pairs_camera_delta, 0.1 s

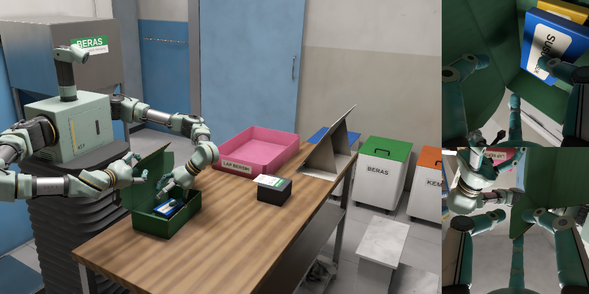R -280 72 1316, 41 -16 90, -77 -59 24, 33, tips 0 -24 147, 19 9 146, -22 18 148. L -218 189 1450, -70 68 21, 71 63 32, 76, tips 0 43 146, 41 -24 147, -41 -24 147. Base. Camera 1664, 1 -93 -38

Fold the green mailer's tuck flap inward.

R: position x=+3 y=+9 z=+3 rotation rx=+5.3 ry=-1.7 rz=+10.9 grip=+2 thumb thumb_x=+0 thumb_y=+0 thumb_z=+0 index index_x=+8 index_y=+14 index_z=+3 middle middle_x=+5 middle_y=-14 middle_z=-4 | L: position x=+0 y=+8 z=+4 rotation rx=+0.2 ry=-0.2 rz=+0.1 grip=+19 thumb thumb_x=+0 thumb_y=+27 thumb_z=+0 index index_x=+0 index_y=+0 index_z=+0 middle middle_x=+0 middle_y=+0 middle_z=+0 | base forward=+0 left=+0 turn_left=+0.0
